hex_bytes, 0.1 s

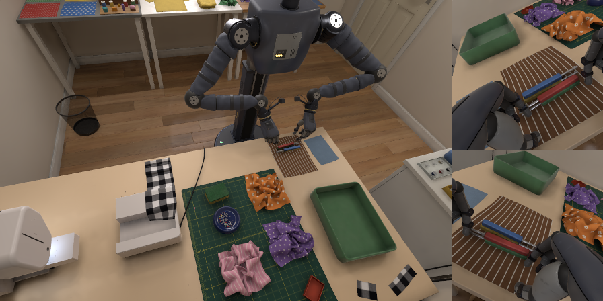R 320 895 731, 29 95 9, 31 0 -95, 15, tips 15 26 124, 15 68 125, 7 44 74, -10 40 66, -22 39 60. L 450 895 765, -30 95 -7, -21 0 98, 14, tips 15 -26 124, 15 -67 126, 7 -43 75, -10 -40 66, -21 -39 59. Base. Camera 1677, 6 81 58, 100 -8 0

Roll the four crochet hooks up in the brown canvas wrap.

7E87FA830800800800D9C8008008008008008008008008008008008008008008007F27FF834800800800D98800800800800800800800800800800800800800800800800800800
